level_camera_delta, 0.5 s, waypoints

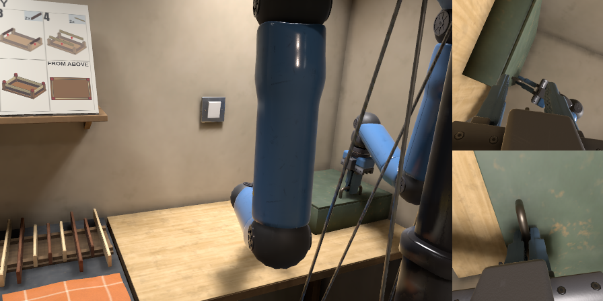R 438 429 1184, -5 99 9, -46 -10 88, 10. L 188 395 1049, 54 19 82, -3 -97 24, 51. Base. Camera 549, 1 26 97, 100 -5 0

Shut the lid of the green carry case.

R500491499500500500533 L500500500500500500500 B500500500
